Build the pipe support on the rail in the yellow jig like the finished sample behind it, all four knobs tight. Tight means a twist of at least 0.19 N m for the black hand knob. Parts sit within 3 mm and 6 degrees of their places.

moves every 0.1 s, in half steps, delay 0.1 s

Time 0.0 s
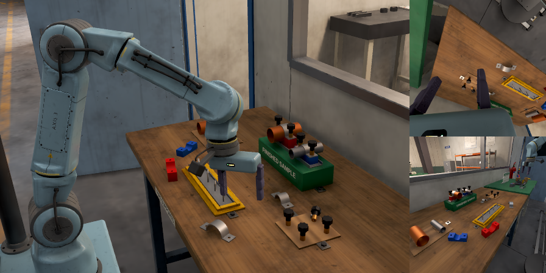C525 R505636465504600491410507543072e429554481

hold
B500505500
B500516500
B500531501
B499544501
B499551501
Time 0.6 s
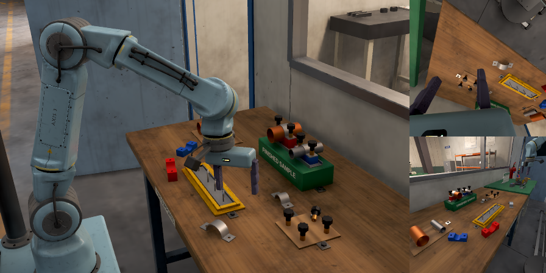C525 R502636474503600492410507543072e427554487

B500552501
B500548502
B499537501
B499523501
B500509500
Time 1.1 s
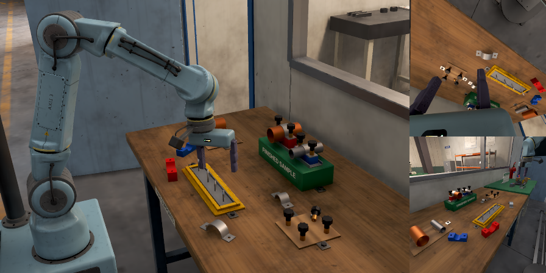C525 R493636498504600491410507542072e417554512

hold
hold
hold
hold
hold
R497506521501508498475
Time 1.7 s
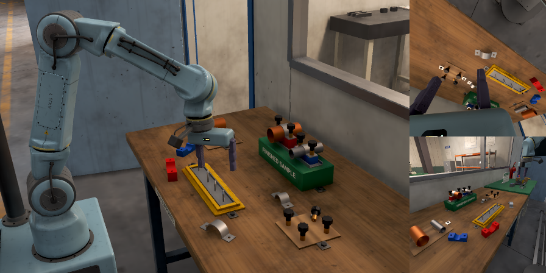C525 R493636498504600491410507542072e417554514

R493514545503520497500
R487522571507534496500
R486528590511546493500
R485532603512554491500
R485532603513560493500
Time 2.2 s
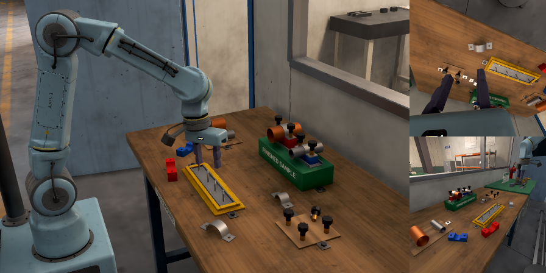C525 R490641513505600496423507563047e415554516

R485532601515566494500
R487530601517570495500
R487528594519570495500
R487528592520570497500
R486528588518568499500
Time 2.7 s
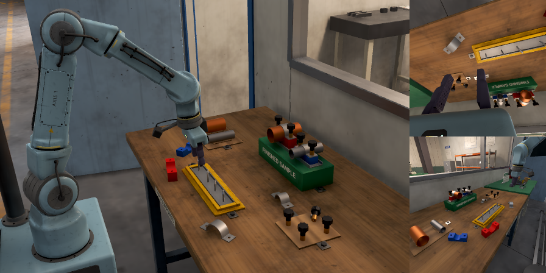C525 R486649540511599505474498597047e414554523

R487526586521568501500
R489526585523570502500
R489526584523570502500
R488524582522566505500
R488524582522566507500
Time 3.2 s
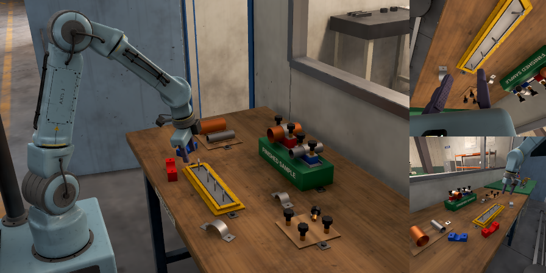C525 R483657564517597516538479590047e415556533

R489524584525566508500e498516554
R489526585525566508500
R489526584525564510500
R487526586528566511500
R488526590528566511500
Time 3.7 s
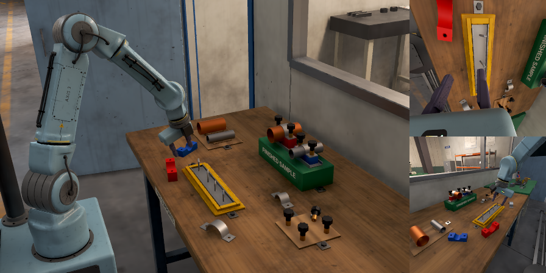C525 R479664588522594525584469544047e414561547

R487526592528564513500
R486528597529562515500
R486530599529560515500
R485532603529558517500
R485532603529554517500
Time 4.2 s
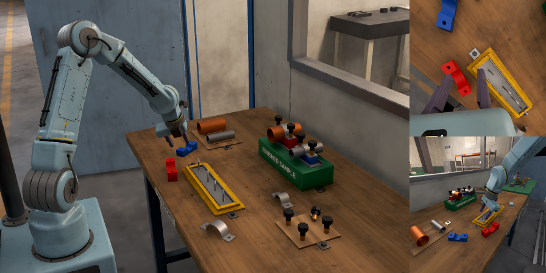C525 R475672613527590534596479480047e411569565

R488536598524546514500
R492540587521536511500
R497540561515522509500
R503532528507510504500
R503520512
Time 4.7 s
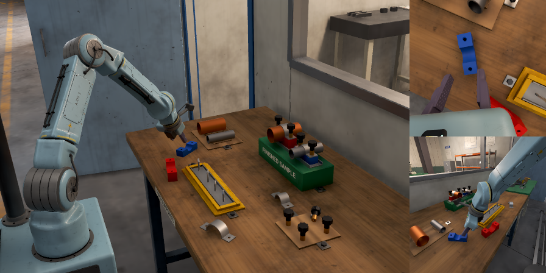C525 R472682637530586541581499442047e409582581

hold
hold
hold
R502500499
hold
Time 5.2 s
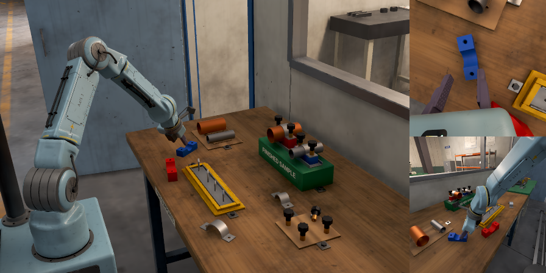C525 R473685639531586542581500441047e411584582

hold
hold
R498512499
R497526497501500502500
R498534499
R501534504
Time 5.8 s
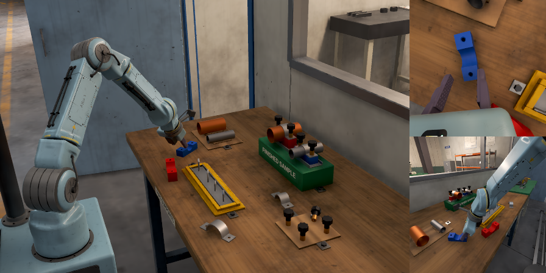C525 R472688638530586542581501441047e413585582

R502528506
R501520504
hold
R501502502
hold
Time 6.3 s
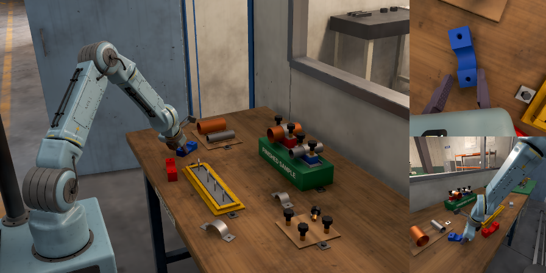C525 R473694639530586542581501441047e418588583

hold
R500500500500500500460
R500500500500500500460
R500500500500500500460
R500500500500500500462
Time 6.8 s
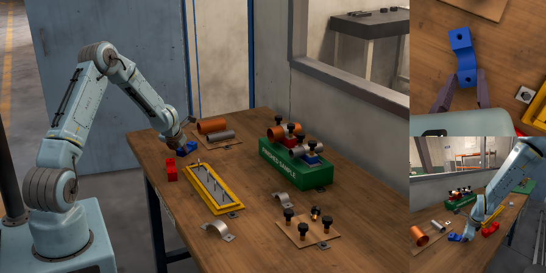C525 R473694639530586542581501441033e418588583

hold
hold
R500498500
R500484500
R500466500500498500500
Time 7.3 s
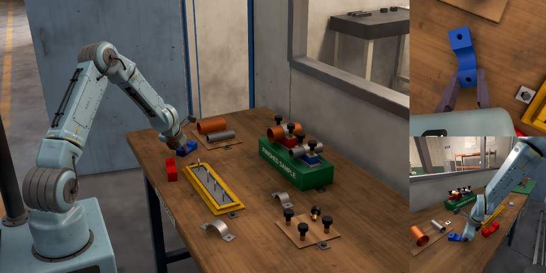C525 R473693639530586542581501441031e418588583

R501440496500492500500e464474487
R505420486498486501500e462466479
R515424461494480502500e491456457
R528438433494476502500e522452441
R536466414495474503500
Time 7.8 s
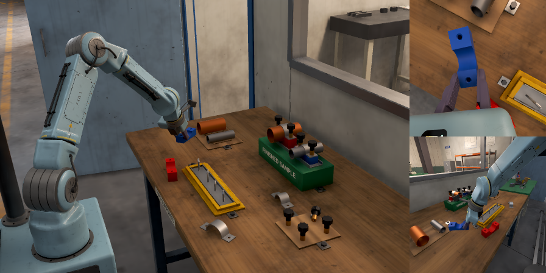C525 R475676633524587543588500452031e412579577

R536486406495470503500
R540496401497468503500
R540500401499468502500
R538502401499466502500
R539502403499464502500
